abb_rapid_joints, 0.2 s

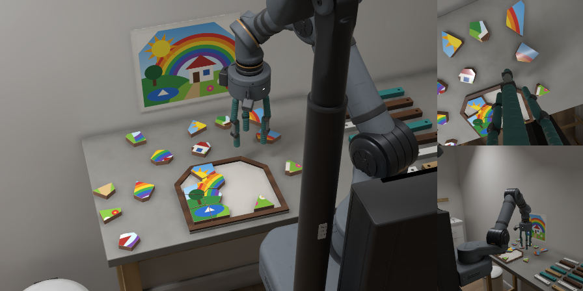R joints 32 -56 35 95 -15 58 -15, 554 79 847, 0 0 -100, 39 -92 0, 61. Torso joints 674. Base. Camera -728 487 1947, 74 -19 -64, -27 -96 -2
MoveAbsJ [31.6,-55.6,35.3,94.7,-15.4,58.5,-14.7], vmax, fine, tool0;
g_MoveTo 60.8;
Set_torso [673.8];
Set_base [0.0,0.0,0.0];

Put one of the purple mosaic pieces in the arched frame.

MoveAbsJ [32.1,-49.1,39.6,89.9,-16.2,59.1,-5.1], vmax, fine, tool0;
Set_base [-0.2,-0.1,0.0];
